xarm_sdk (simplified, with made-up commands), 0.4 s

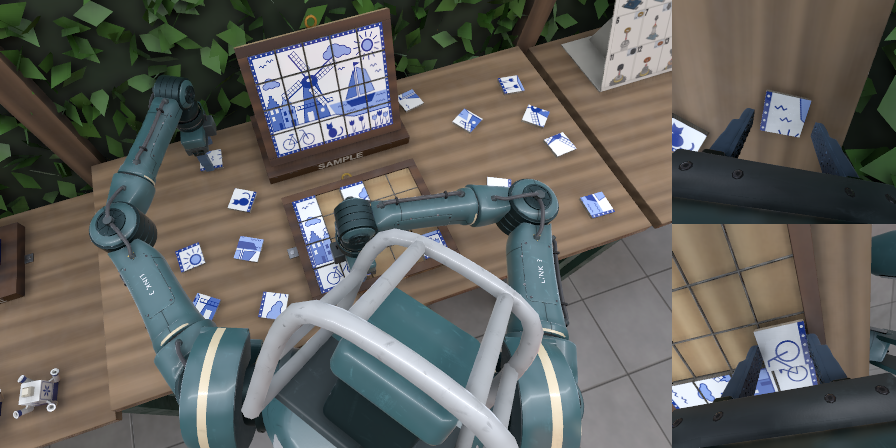R 310 32 42, 1 0 -100, -94 -34 -1, 54. L 588 399 35, 1 -1 -100, 97 24 1, 69. Base. Camera 4 25 864, 43 6 -90, 5 -100 -4
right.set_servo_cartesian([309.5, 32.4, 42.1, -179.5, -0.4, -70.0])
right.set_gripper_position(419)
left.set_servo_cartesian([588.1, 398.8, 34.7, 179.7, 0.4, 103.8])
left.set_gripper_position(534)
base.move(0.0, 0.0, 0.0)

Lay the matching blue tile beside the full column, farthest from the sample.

right.set_servo_cartesian([307.4, 30.6, 30.6, -179.6, 0.0, -69.3])
right.set_gripper_position(358)
left.set_servo_cartesian([589.0, 399.5, 17.9, 180.2, 0.3, 104.1])
